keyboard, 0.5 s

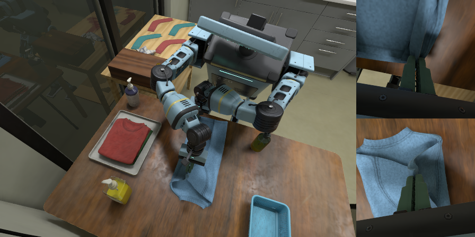R 76 771 261, -11 94 -31, -95 0 31, 2. L 144 830 604, -1 100 1, -95 -1 31, 4. Base. Camera 871, 3 82 57, 100 -4 0

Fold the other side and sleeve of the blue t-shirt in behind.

R> d35 f32 s11 x2 L> d5 f4 s2 z2
